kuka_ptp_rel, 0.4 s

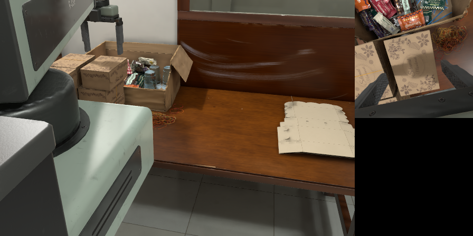R joints -19 311 0 -90 21, 836 266 256, 0 0 -100, -4 -100 0, 110. Torso joints 432. Camera -237 -256 592, 86 21 -46, 24 -97 0

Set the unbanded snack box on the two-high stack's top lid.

SET_torso({t1 19.2})
